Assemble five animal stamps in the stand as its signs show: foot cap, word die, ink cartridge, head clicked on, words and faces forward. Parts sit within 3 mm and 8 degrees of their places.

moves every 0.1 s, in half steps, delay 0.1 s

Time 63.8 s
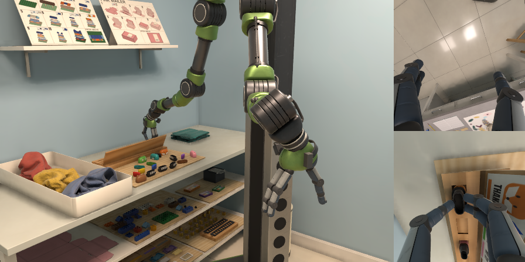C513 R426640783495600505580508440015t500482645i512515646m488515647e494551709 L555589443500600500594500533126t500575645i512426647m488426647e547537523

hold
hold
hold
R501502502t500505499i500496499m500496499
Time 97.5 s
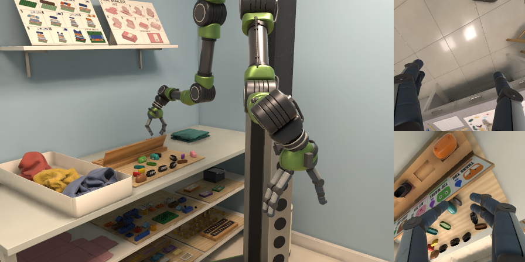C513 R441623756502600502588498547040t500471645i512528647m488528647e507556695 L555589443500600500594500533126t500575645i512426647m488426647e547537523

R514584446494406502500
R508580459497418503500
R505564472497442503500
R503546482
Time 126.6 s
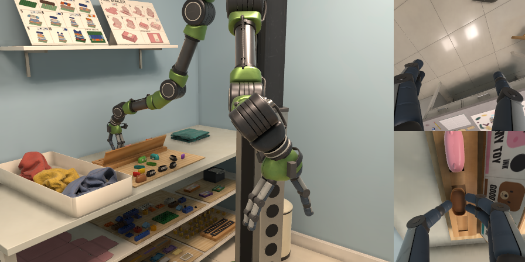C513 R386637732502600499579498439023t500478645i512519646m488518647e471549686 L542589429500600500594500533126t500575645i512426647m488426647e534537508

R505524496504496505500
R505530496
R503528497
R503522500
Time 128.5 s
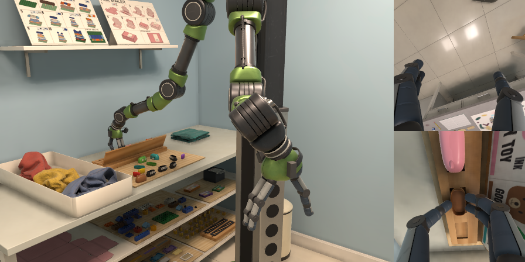C513 R386643731500600500580500440025t500477645i512519646m488518647e470549686 L542589429500600500594500533126t500575645i512426647m488426647e534537508

R501498502t500498500i500503500m500503500
R501482502t500497500i500504500m500504500
R503464500500504500500t500493500i500509500m500510500
R507448499500528500500t500493500i500510500m500511499
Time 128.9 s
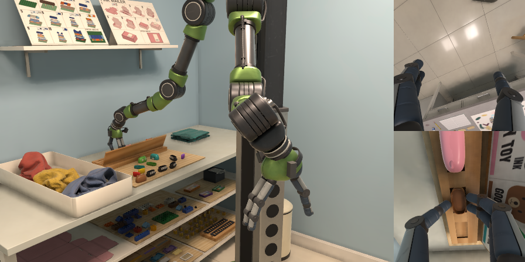C513 R386641731500600500580500440033t500473645i512523647m488523647e471550685 L542589429500600500594500533126t500575645i512426647m488426647e534537508

R512440498500556500500m500508499
R522438495500588500500
R529440491500612500500
R539448488500626500500
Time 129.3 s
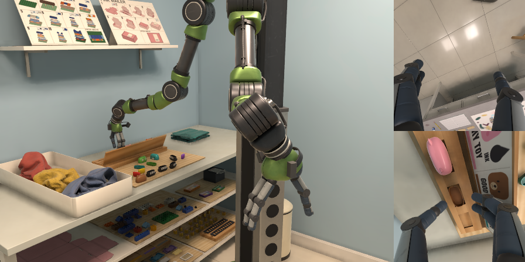C513 R389631730500600499551499414046t500468645i512531647m488531646e474551682 L542589429500600500594500533126t500575645i512426647m488426647e534537508

R544454487502632499500
R550460484502632499500
R553464482502632499500
R558470479502632499500
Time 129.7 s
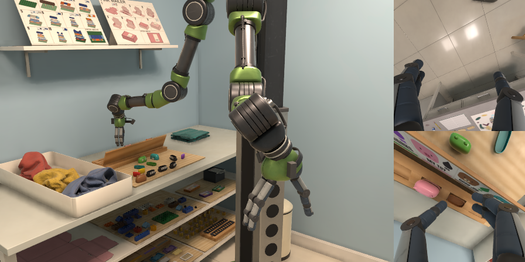C513 R396625727499600500481500402046t500468645i512531647m488531646e472551681 L542589429500600500594500533126t500575645i512426647m488426647e534537508

R560474478500632497500
R562480477499632498500
R563486475498630501500
R566492473498624520500
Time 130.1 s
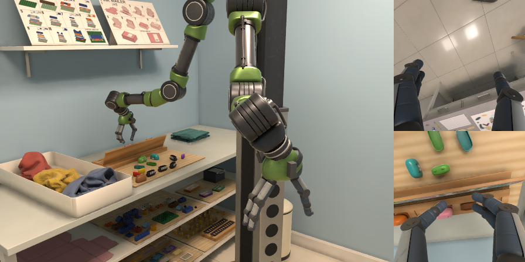C513 R405621723498600501420499439046t500468645i512531647m488531646e472551681 L542589429500600500594500533126t500575645i512426647m488426647e534537508

R569498473501618538500
R572506473500620547500
R570512475496628545500
R566520476487638532500
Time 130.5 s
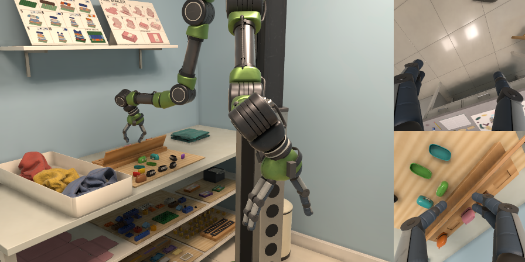C513 R415621719479597509402479501046t500468645i512531647m488531646e487555677 L542589429500600500594500533126t500575645i512426647m488426647e534537508

R560528478479646518500
R553536482470646502500
R548542486466642487500
R545546488461632475500
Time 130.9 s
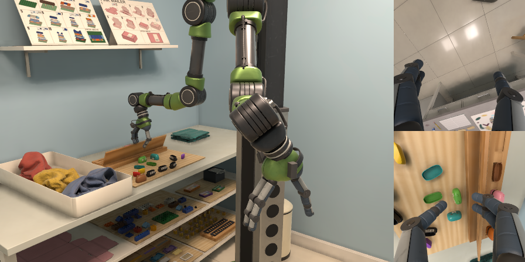C513 R424627715482598513435478573046t500468645i512531647m488531646e494556675 L542589428500600500594500533126t500575645i512426647m488426647e534537508

R545548491461626470500
R545548491469624479500
R543550489481624487500
R542548488492618496500
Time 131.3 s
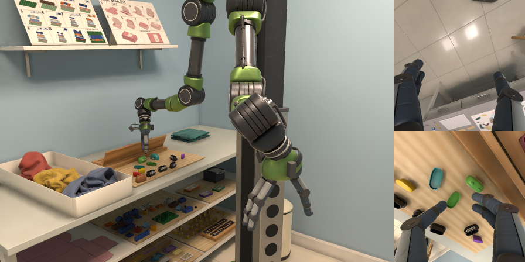C513 R431635713499600501497499600046t500468645i512531647m488531646e495556676 L541589429500600500594500533126t500575645i512426647m488426647e534537508

R538542489497604500500
R532534491498574501500
R523528493500542500500
R516520497500518500500
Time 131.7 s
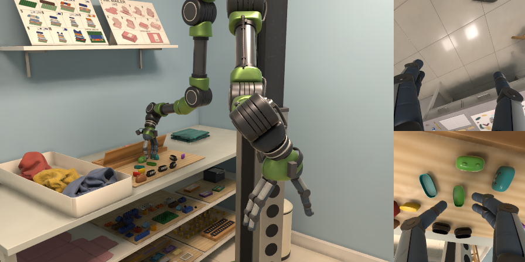C513 R436641711500600500543500590046t500468645i512531647m488531646e502557670 L542590428500600500594500533126t500575645i512426647m488426647e534537508

hold
R504504502
hold
hold
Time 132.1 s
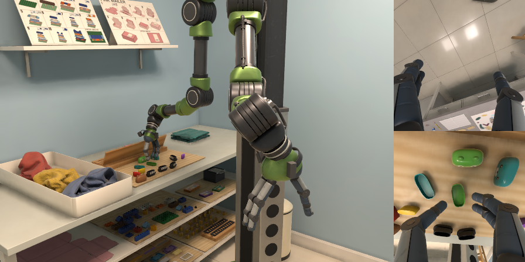C513 R437642711500600500545500589046t500468645i512531647m488531646e503557670 L542589429500600500594500533126t500575645i512426647m488426647e534537508

hold
hold
hold
R498520501t500505500i500495500m500495500
R497538500
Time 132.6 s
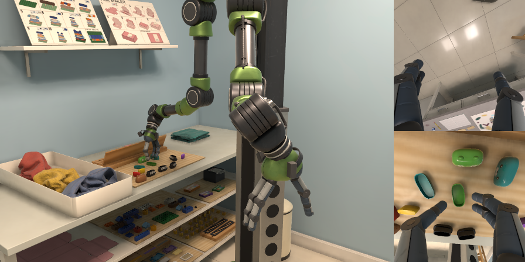C513 R437642710500600500545500589045t500469645i512530647m488530646e502557670 L542589428500600500594500533126t500575645i512426647m488426647e534537508

R497546500t500505500i500495500
R499540498t500505500i500495500m500495500
R498526501t500505500i500495500m500496500
Rt500505500i500495500m500496500
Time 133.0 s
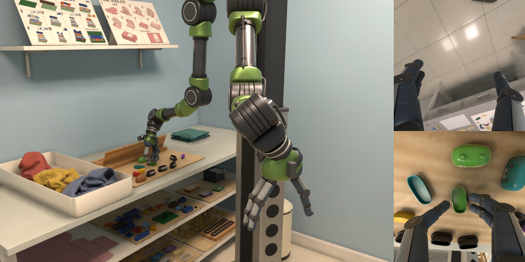C513 R437649710500600500545500589032t500475645i512524647m488524646e500557672 L542589429500600500594500533126t500575645i512426647m488426647e534537508

Rt500505500i500495500m500496500
Rt500505500i500495500m500496500
Rt500499500i500499500m500496500
Rt500501500i500499500m500499500
Rt500505498i500496498m500498499
Rt500509497i500494498m500496499
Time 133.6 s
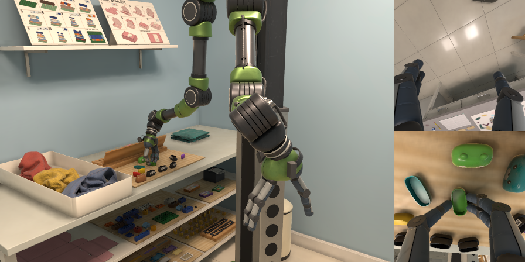C513 R437650710500600500545500589026t500478646i512521647m488521647e500557672 L542589428500600500594500533126t500575645i512426647m488426647e534537508

Rt500510497i500493498m500494498
R501498502
R501484504
R499468508500502500500t500508498
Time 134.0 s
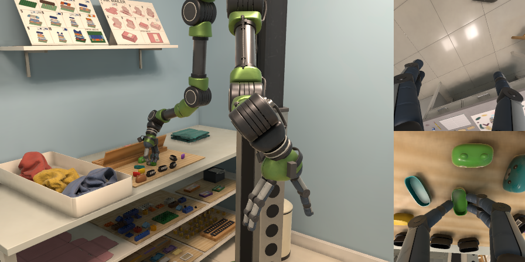C513 R437649710500600500545500589024t500480645i512521647m488521646e500557672 L542589428500600500594500533126t500575645i512426647m488426647e534537508

R494444521500516500500
R489426533500534500500
R480412551500556500500
R475408566500572500500
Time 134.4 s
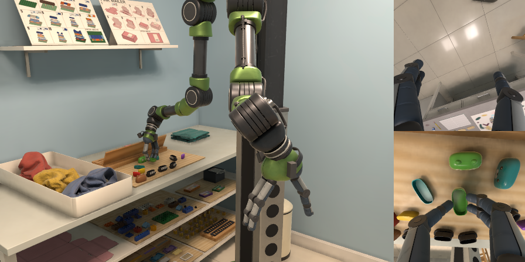C513 R435641713500600500554500584024t500480645i512521647m488521646e502557670 L542589428500600500594500533126t500575645i512426647m488426647e534537508

R468412577500582500500
R465418585500586500500
R458430593500588500500
R452440601502588499500
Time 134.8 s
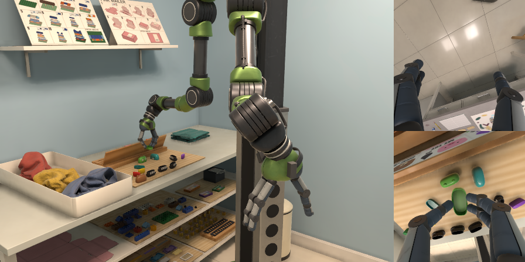C513 R431627725501600500585499553024t500480645i512521647m488521646e501557672 L542589428500600500594500533126t500575645i512426647m488426647e534537508

R447460605502588499500
R443478609502588499500
R444506608500588500500
R446528606500588500500
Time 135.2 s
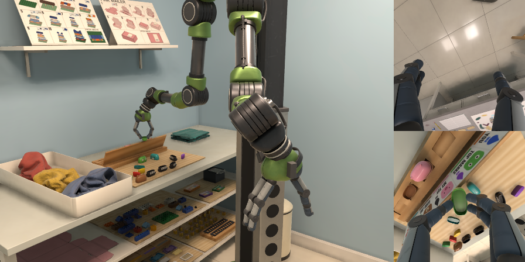C513 R422621742502600500600498506024t500480645i512521647m488521646e494556680 L542589428500600500594500533126t500575645i512426647m488426647e534537508

R452550601500588500500
R460564595502586499500
R466570581503576500500
R475568566503562500500
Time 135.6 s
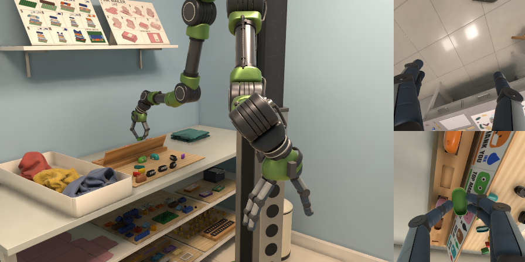C513 R415628758502600498591497459024t500480645i512521647m488521646e484552690 L542589429500600500594500533126t500575645i512426647m488426647e534537508

R485552547503540500500
R493534529
R499518514
hold
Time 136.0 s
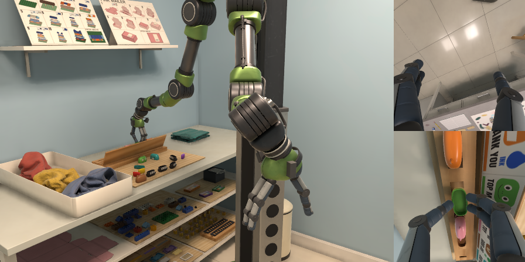C513 R412636766502600498580498440024t500480645i512521647m488521646e479550696 L541589429500600500594500533126t500575645i512426647m488426647e534537508

hold
hold
hold
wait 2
R501512502500504503500
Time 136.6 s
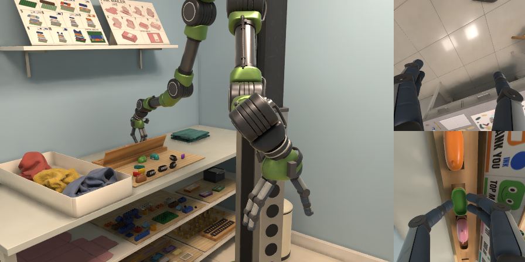C513 R412637766502600499580498440024t500480645i512521647m488521646e479550696 L542589429500600500594500533126t500575645i512426647m488426647e534537508

R501524502501508504500
R503530503
R503528503
R501522502501502502500
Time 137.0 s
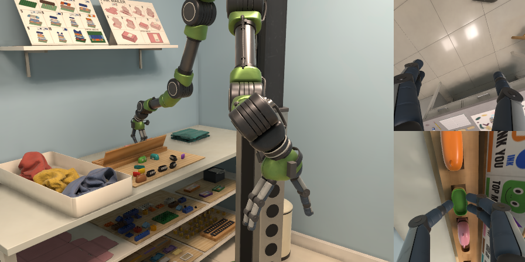C513 R412640766500600499578499437024t500480645i512521647m488521646e478549697 L542589429500600500594500533126t500575645i512426647m488426647e534537508

R501516502
hold
hold
hold
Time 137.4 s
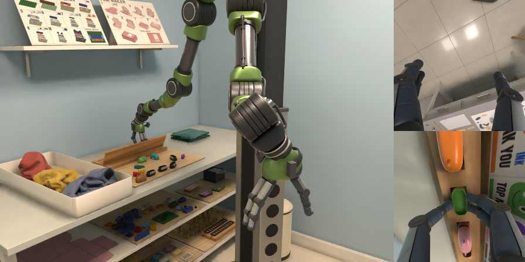C513 R412643766500600500577500437024t500480645i512521647m488521646e477549698 L542589429500600500594500533126t500575645i512426647m488426647e534537508

R503500500
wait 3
Rt500506498i500495498m500495498
R501502502t500502500i500498500m500498500
Rt500499500i500501500m500501500
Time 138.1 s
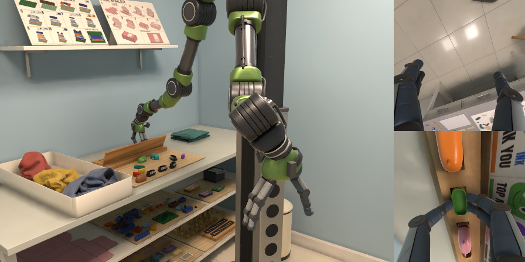C513 R412643766500600500577500437024t500480645i512521647m488521646e478549698 L542589429500600500594500533126t500575645i512426647m488426647e534537508

R501498502t500498500i500502500m500502500
R501482502t500497500i500503500m500503500
R503462500500498500500t500496500i500504500m500504500
R512434495500484500500t500494500i500505500m500505500
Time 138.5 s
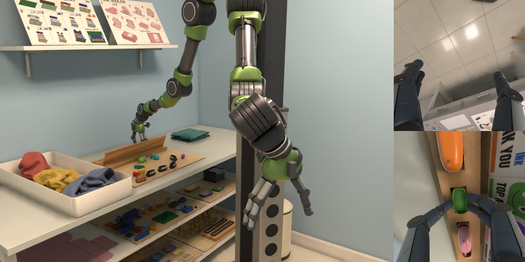C513 R412641766500600500578500437030t500476646i512524647m488524647e478549697 L542589429500600500594500533126t500575645i512426647m488426647e534537508

R524412488500468500500m500503500
R548402473500450500500
R570406456498438501500
R593426442498430501500
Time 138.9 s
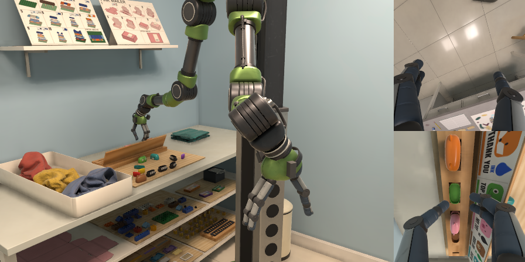C513 R418627763500600500589500455038t500472646i512527647m488527647e487553689 L542589429500600500594500533126t500575645i512426647m488426647e534537508

R608452432498426501500
R614484427500424500500
R617512425500424500500
R615536426499424498500
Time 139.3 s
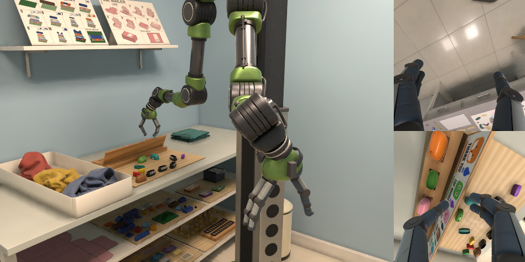C513 R435622751500600500600500494038t500472646i512528647m488527647e498556677 L542589429500600500594500533126t500575645i512426647m488426647e534537508

R612550428497426500500
R611560430497426500500
R606564431498428501500
R598564436498432501500
